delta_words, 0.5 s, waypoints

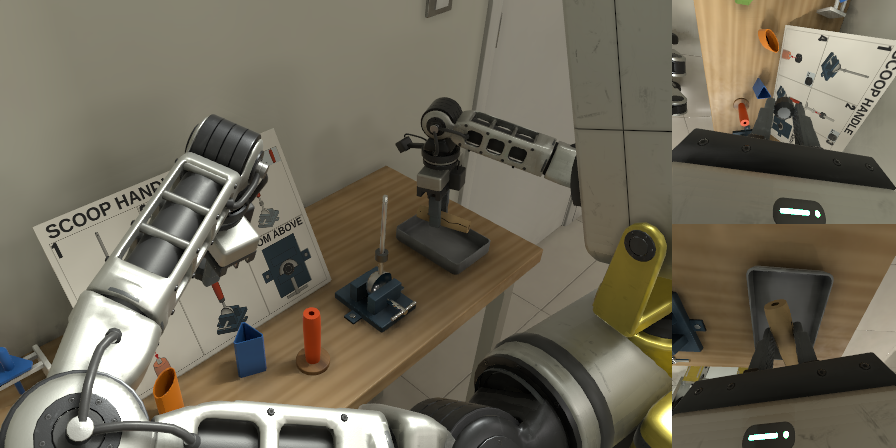R 203 699 938, 7 100 -4, 50 0 87, 26. L -162 486 552, -27 92 28, -61 -39 69, 26. Base. Camera 769, 0 61 79, 100 0 0

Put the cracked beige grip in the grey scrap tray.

R right 1 down 33 away 1 tipaway 0 close 11 L right 0 close 11
